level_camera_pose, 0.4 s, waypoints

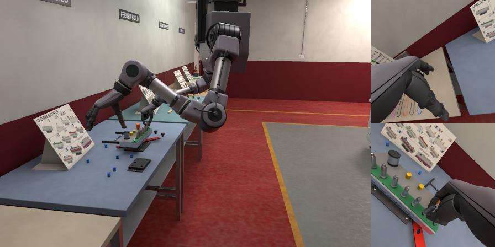R -247 490 1945, 0 100 0, -100 0 0, 1, tips 16 34 125, 21 55 126, 5 45 63, -12 43 56, -28 40 51. L -279 280 1075, 0 100 0, 99 0 11, 96, tips 15 12 123, 26 -105 124, 5 -106 125, -16 -106 122, -40 -102 103. Base. Camera 615, 0 24 97, 100 -1 0
R438622736500600500400500500001t500500500i500500500m500500500r500500500l500500500 L430570519500600500599500511096t500500500i500500500m500500500r500500500l500500500 B500500500

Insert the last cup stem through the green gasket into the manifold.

R438624736500600500400500500000t502509498i499490496
